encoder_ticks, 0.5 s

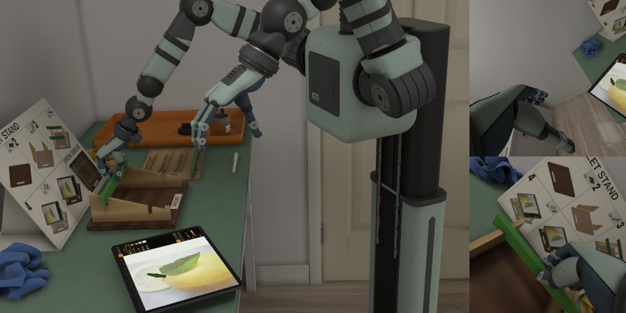R joints 122 8 -3 92 7 4 8, 594 -303 94, -5 2 -100, 94 -33 -5, 6, tips 13 29 105, 18 47 105, 4 47 105, -10 45 103. L joints 162 -16 -49 114 -51 -20 -2, 467 312 379, 0 0 -100, -100 0 0, 81, tips 13 10 103, 18 -89 104, 3 -89 105, -11 -90 102. Torso joints 750. Base. Camera 734 1133 688, -30 -88 -37, -94 34 -6
3440,2142,2012,3090,2132,2089,2143,6,13,29,105,18,47,105,4,47,105,-10,45,103,3893,1861,1488,3341,1472,1821,2026,81,13,10,103,18,-89,104,3,-89,105,-11,-90,102,750,0,0,2048

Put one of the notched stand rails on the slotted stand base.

3417,2143,2014,3082,2131,2103,2145,0,11,39,102,17,41,103,4,45,104,-10,43,102,3893,1861,1488,3341,1472,1821,2026,81,13,10,103,18,-89,104,3,-89,105,-11,-90,102,750,0,0,2048
